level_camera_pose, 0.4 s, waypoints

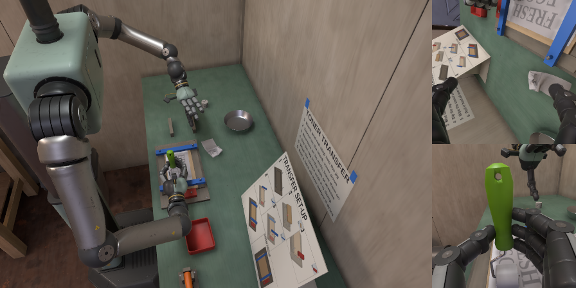R -195 985 777, -17 -5 98, 98 -2 17, 16, tips 0 -18 144, 23 16 146, 0 16 146, -23 16 145. L -116 931 973, 31 60 -74, -24 80 55, 120, tips 0 69 145, 23 -102 129, 0 -68 146, -23 -103 129. Base. Camera 1108, -2 74 67, 100 2 0
R451746444483495598598498517016t500500500i500500500m500500500r500500500 L471733493531560426476580555120t500500500i500500500m500500500r500500500 B500500500

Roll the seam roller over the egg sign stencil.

R451746444481495598598499518001t500527487i500484494m500488496r500483493 L469732492526563427488577562120t500500501i500501500
